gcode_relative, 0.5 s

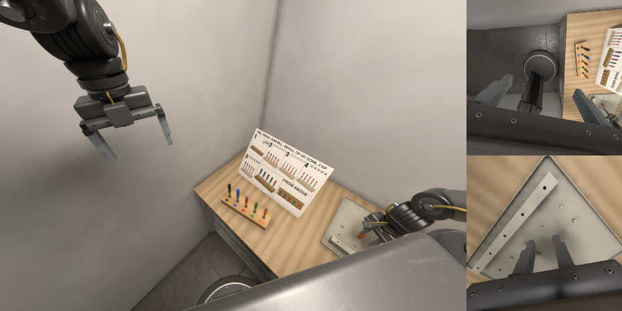R 185 -597 99, 0 0 -100, 100 -4 0, 32. L 430 119 543, -8 -2 -100, 25 -97 0, 110. Base. Camera 128 -20 785, 67 -17 -72, -24 -97 0

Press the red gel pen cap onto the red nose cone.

T1 G91 G1 X-75.8 Y-87.1 Z-15.2 A-0.2 B-0.1 C4.8 S32.3
